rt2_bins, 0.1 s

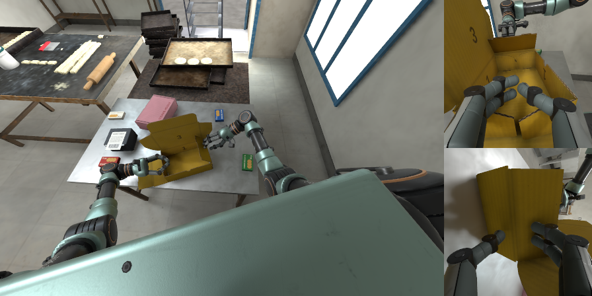R 511 -64 87, -2 83 -56, -1 56 83, 38, tips 0 -28 146, 12 27 146, -12 27 147. L 484 155 74, 2 -99 -17, -99 1 -16, 0, tips 0 8 142, 12 -7 144, -12 -9 145. Base. Camera 114 -20 736, 49 -14 -86, -28 -96 0

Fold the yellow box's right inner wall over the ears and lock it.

0 128 128 128 128 128 128 178 128 128 128 128 128 128 128 127 128 128 128 128 128 128 128 241 128 129 128 128 127 128 128 127 128 128 128 128
